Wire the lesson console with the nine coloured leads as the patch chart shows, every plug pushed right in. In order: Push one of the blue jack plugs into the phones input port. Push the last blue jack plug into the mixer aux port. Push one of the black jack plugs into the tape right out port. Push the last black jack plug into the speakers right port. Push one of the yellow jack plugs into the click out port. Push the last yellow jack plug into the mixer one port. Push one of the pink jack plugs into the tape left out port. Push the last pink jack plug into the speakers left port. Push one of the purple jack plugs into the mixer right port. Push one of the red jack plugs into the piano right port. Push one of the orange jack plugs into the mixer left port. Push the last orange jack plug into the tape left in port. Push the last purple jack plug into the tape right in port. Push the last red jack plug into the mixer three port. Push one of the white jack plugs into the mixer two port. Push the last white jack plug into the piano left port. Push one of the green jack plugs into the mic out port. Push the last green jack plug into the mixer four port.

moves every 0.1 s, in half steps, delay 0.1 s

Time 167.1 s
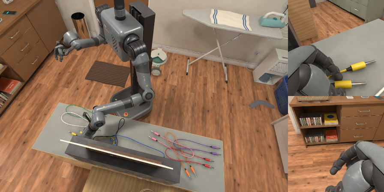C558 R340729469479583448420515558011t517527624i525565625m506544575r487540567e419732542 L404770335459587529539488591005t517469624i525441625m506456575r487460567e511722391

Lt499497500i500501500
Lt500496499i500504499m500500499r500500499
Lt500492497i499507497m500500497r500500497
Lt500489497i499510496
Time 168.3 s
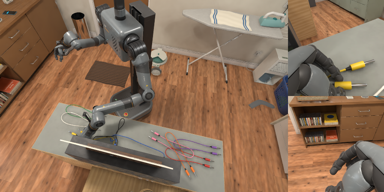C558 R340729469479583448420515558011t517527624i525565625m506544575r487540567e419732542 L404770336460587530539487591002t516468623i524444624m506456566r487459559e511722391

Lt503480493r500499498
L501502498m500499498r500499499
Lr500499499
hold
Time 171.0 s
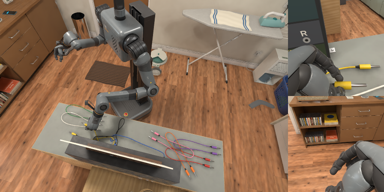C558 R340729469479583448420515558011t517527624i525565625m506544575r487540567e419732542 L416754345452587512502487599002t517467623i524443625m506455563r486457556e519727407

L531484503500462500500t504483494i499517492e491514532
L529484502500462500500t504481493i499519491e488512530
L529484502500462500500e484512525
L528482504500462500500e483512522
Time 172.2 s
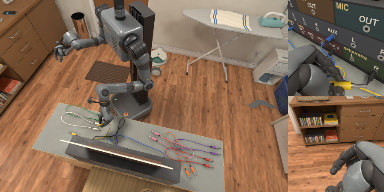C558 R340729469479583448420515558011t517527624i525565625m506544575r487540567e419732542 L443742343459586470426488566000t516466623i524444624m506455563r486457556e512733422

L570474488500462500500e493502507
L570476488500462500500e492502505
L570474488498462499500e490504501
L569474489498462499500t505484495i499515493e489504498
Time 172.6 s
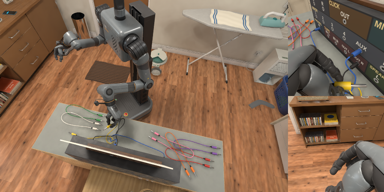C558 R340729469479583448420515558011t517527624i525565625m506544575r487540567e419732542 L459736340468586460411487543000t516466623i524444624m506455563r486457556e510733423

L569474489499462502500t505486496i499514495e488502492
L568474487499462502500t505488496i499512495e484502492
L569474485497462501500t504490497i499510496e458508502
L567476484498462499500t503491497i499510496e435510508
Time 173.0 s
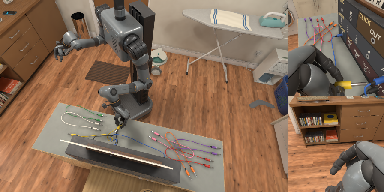C558 R340729469479583448420515558011t517527624i525565625m506544575r487540567e419732542 L474730337480585451402487516002t518467623i524443625m506455563r486457556e506734423

L560478484500464500500e430508502
L545486474500474500500t502488497i499512496e450502485
L530496460498482499500t502486496i499513495
L515504450t501488497i499511496
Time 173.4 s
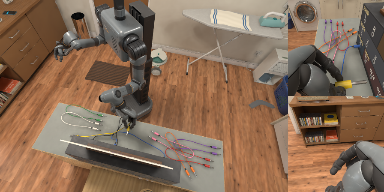C558 R340729469479583448420515558011t517527624i525565625m506544575r487540567e419732542 L486727332491585448401486494002t518467623i524443625m506455563r486457556e495735420

L505508448t501490497i499510496
L500508460500500500500t502489496i499512495
L497504475t503486496i499514494
L499502490t502488497i499511496
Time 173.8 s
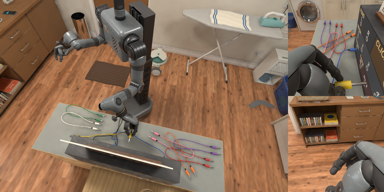C558 R340729469479583448420515558011t517527624i525565625m506544575r487540567e419732542 L487728323493585448401486492002t518467623i524443625m506455563r486457556e493734415

Lt502491498i499508497
hold
hold
hold
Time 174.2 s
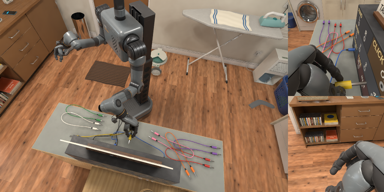C558 R340729469479583448420515558011t517527624i525565625m506544575r487540567e419732542 L487729322493585447401486492002t518467624i524443625m506455563r486457556e493734414

hold
L498498492504502498500
L495498485507506497500
L495498478511508498500
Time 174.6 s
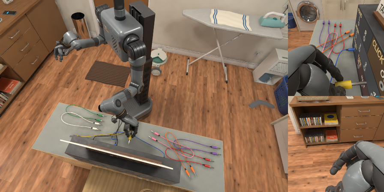C558 R340729469479583448420515558011t517527624i525565625m506544575r487540567e419732542 L487729321493586449401487493002t518467624i524443625m506455563r486457556e493734412

L495498475511510498500
L495496475508506498500
L496498481
L497498486
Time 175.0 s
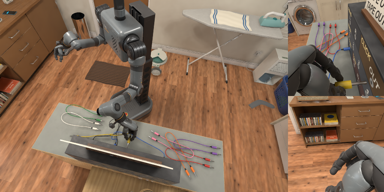C558 R340729469479583448420515558011t517527624i525565625m506544575r487540567e419732542 L485728316491589455401489497002t518467624i524443625m506455563r486457556e491732406

L498500489500502500500
hold
hold
hold
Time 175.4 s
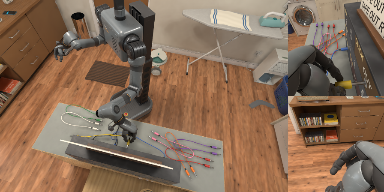C558 R340729469479583448420515558011t517527624i525565625m506544575r487540567e419732542 L485729314491589456401489498002t518467624i524443625m506455563r486457556e491731405

L499500494
L497500491e489498495
L498500489e481498497
L498502489e482498498
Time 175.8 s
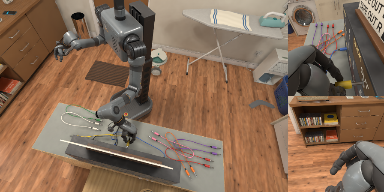C558 R340729469479583448420515558011t517527624i525565625m506544575r487540567e419732542 L485729313491589456401489498002t518467624i524443625m506455563r486457556e489731404

Le489498498
L499500497
Lt501489497i499510496
Lt502487496i499512495
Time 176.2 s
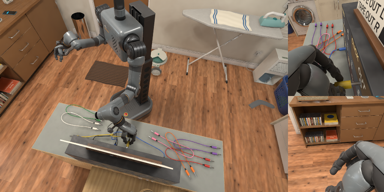C558 R340729469479583448420515558011t517527624i525565625m506544575r487540567e419732542 L484729312491589456401489498002t517467624i524443625m506455563r486457556e488731404

Lt502485495i499515494
L499500497t502491498i499509497
Lt502492498i499508497
L497498493i499509497
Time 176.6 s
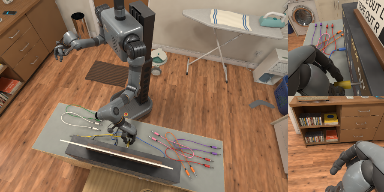C558 R340729469479583448420515558011t517527624i525565625m506544575r487540567e419732542 L484729312491589456401489498001t516466624i524443625m506455563r486457556e488731404

L497498491t503490497i499511496
L495500490t503488496i499513495
L496500488t504486495i499514494
Lt504485495i499516493
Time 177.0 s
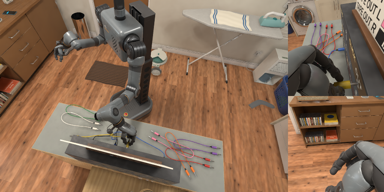C558 R340729469479583448420515558011t517527624i525565625m506544575r487540567e419732542 L484728310491589456401489498000t516466623i524443625m506455563r486457556e487730402

Lt504483494i499518492
hold
hold
L498502499t502492498i499509497
L499502502499498502500t500501500i500499500
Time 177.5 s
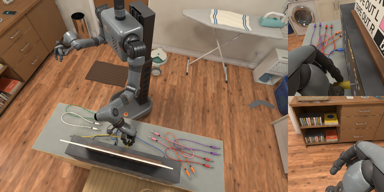C558 R340729469479583448420515558011t517527624i525565625m506544575r487540567e419732542 L484728310491589456401489498000t516465623i524444624m506455563r486457556e487730402

L500502507497494505500i500499500
L501504513495488508500t500502500i500498500
L504504519491484511500t500502500i500498500
L503504521490482512500
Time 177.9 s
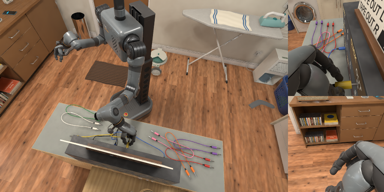C558 R340729469479583448420515558011t517527624i525565625m506544575r487540567e419732542 L484729311490588453401486493003t516468623i525441625m506455563r486457556e486731404

L503504518491484511500
L501506513493486507500
L501504506497492505500t501500500i500498500m500501505r500502504
Lm500502507r500501505
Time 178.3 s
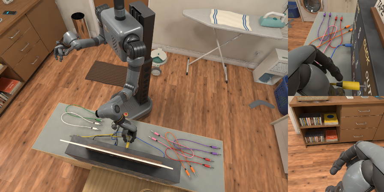C558 R340729469479583448420515558011t517527624i525565625m506544575r487540567e419732542 L484730315490583445404477483005t516469623i525440625m506455563r486457556e483732409

L501500498500500500500m500502507r500501505
Lt501498500i500503500m500500507r500501507
Lt500496500i499505500m500499505r500501506
hold
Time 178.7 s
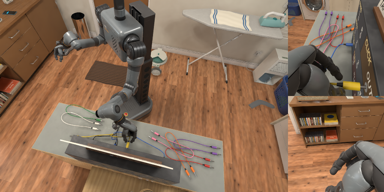C558 R340729469479583448420515558011t517527624i525565625m506544575r487540567e419732542 L484730315490583445404477482004t517468623i525439625m506457572r487459563e483732409

Lt500499500i499505500
Lt500502500i499505500
hold
Lt501496499i500504498
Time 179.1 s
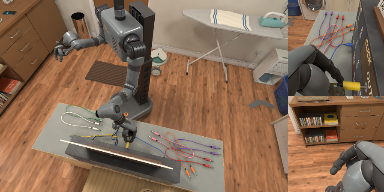C558 R340729469479583448420515558011t517527624i525565625m506544575r487540567e419732542 L485730315490583445404477482000t516467623i524445626m506456575r487459567e483732409

Lt501491498i499507496m500500497r500500497
hold
Lm500500497r500500497
Lm500500497r500500497
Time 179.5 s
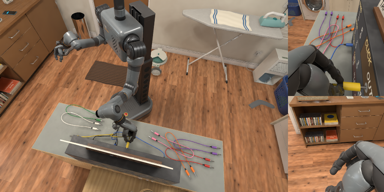C558 R340729469479583448420515558011t517527624i525565625m506544575r487540567e419732542 L484730315490583445404477482000t516465623i524446624m506456572r487459564e483732409

Li500507498m500500497r500500497
Lt502493498m500500497r500500497
Lt502491498i499509497m500500497r500500497
L499498497t503486496i499514494m500500497
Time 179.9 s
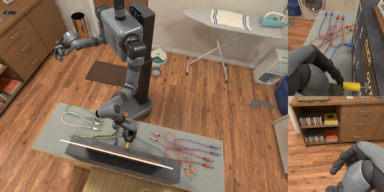C558 R340729469479583448420515558011t517527624i525565625m506544575r487540567e419732542 L484730315490583445404477482000t516464623i524447625m506456568r487459560e483732409

L499498494i499515493m500500497r500499498
L497500491t503485495m500500497r500499498
L495500485t503483494i498517492
L493500481t504482493i499518491m500499498r500499499
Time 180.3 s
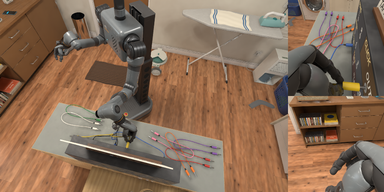C558 R340729469479583448420515558011t517527624i525565625m506544575r487540567e419732542 L484729314490583446404477482000t515463623i524447624m506456565r487459558e483732408

L491502480r500499499
L491504477
L491502477
L491502480
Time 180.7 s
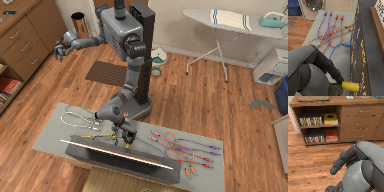C558 R340729469479583448420515558011t517527624i525565625m506544575r487540567e419732542 L484729311490583446405477481000t514461622i524446624m506455563r486457557e482731405

L493502481
Lt504488496i499516493
Lt504494498i499511496m500500502r500500501
Lt503497500i499507498m500501503r500501503
